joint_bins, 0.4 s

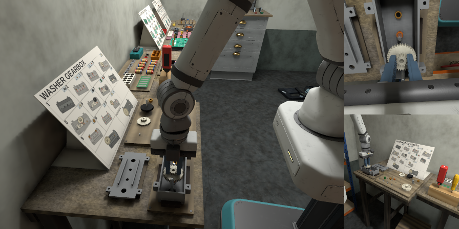R joints -24 36 117 0 27 -71, 487 194 64, 0 0 -100, -100 -9 0, 19. Torso joints 541. Base. Camera 429 581 517, 13 -81 -57, -99 -17 1

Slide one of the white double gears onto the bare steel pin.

128 139 127 128 118 128 30 128 128 128 128
